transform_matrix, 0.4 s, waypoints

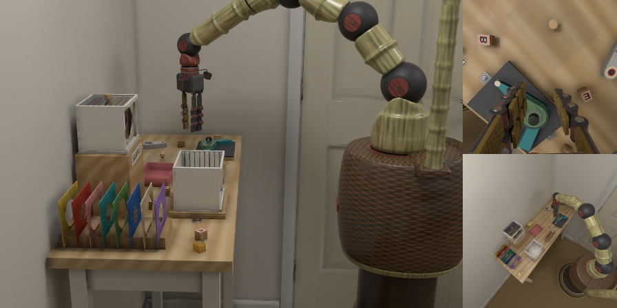R 703 -280 110, -1 1 -100, 79 -61 -1, 40. Camera 351 1686 594, 10 -95 -29, -99 -11 1
matrix: 0.615 0.789 -0.010 0.703 0.789 -0.615 0.011 -0.280 0.002 -0.015 -1.000 0.110; gripper: 0.040

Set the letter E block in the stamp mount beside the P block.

matrix: 0.832 0.554 -0.007 0.745 0.554 -0.832 -0.002 -0.347 -0.007 -0.002 -1.000 0.097
